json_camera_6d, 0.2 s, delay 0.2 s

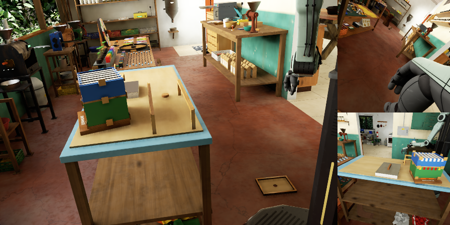R 738 -134 1655, 8 85 52, -5 -51 86, 30, tips 20 32 148, 31 80 150, 8 81 150, -14 48 79. Base. Camera 1403, -8 -91 -40
{"arm": {"position": [0.738, -0.134, 1.655], "rotation": [-0.996, 0.093, -0.006, -0.053, -0.514, 0.856], "gripper": 0.030, "thumb": [0.020, 0.032, 0.148], "index": [0.031, 0.080, 0.150], "middle": [0.008, 0.081, 0.150], "ring": [-0.014, 0.048, 0.079]}, "base": [0.000, 0.000, 0.000]}

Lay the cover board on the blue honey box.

{"arm": {"position": [0.741, -0.097, 1.671], "rotation": [-0.996, 0.093, -0.007, -0.054, -0.514, 0.856], "gripper": 0.029, "thumb": [0.019, 0.032, 0.148], "index": [0.031, 0.080, 0.150], "middle": [0.008, 0.081, 0.150], "ring": [-0.014, 0.048, 0.079]}, "base": [0.000, 0.000, 0.000]}
